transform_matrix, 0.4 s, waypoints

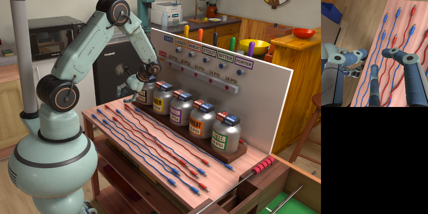R 370 174 205, -41 50 -76, 85 -10 -52, 35, tips 0 -26 147, 22 13 146, -22 13 146. Base. Camera -305 -945 844, 57 67 -47, 78 -63 3
matrix: 0.337 0.847 -0.411 0.370 0.860 -0.100 0.500 0.174 0.383 -0.522 -0.762 0.205; gripper: 0.035; thumb: 0.000 -0.026 0.147; index: 0.022 0.013 0.146; middle: -0.022 0.013 0.146
base: 0.000 0.000 0.000

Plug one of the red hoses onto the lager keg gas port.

matrix: 0.715 0.631 -0.302 0.396 0.636 -0.409 0.654 0.280 0.289 -0.660 -0.694 0.168; gripper: 0.036; index: 0.022 0.013 0.147; middle: -0.022 0.013 0.147
